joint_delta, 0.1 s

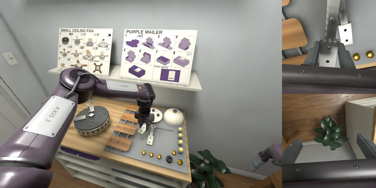R joints 145 61 -145 110 -79 20 129, 434 -359 1055, 0 0 -100, 0 100 0, 110. L joints 104 20 -126 75 -63 21 -49, 572 153 928, -1 0 -100, -25 -97 1, 35. Torso joints 763. Base. Head 19 34. Camera 140 26 1493, 78 26 -56, 32 -95 0

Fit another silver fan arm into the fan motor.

R500501499499500500498500 L518583498523471491380490 B500500500
